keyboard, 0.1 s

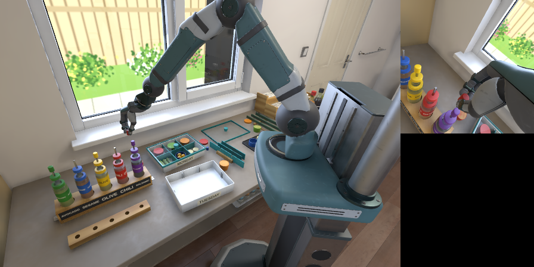R -288 438 717, -14 97 -18, -79 0 61, 7, tips 15 36 123, 21 58 125, 4 58 124. Base. Camera 1518, 1 53 85, 100 -2 0

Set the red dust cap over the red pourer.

> a14 f1 s10 q1 x7
